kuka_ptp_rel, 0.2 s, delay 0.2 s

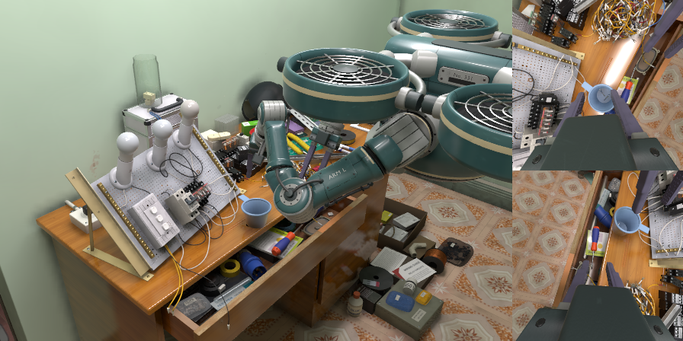R joints 48 13 -55 102 -120 85 147, 316 69 211, 4 52 -85, 98 16 14, 32. L joints 40 44 -24 114 -120 104 160, 380 207 254, 30 -18 -94, -84 -51 -17, 50. Torso joints 495. Camera -316 1025 909, 56 -65 -51, -75 -66 0

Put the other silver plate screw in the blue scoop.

; hold
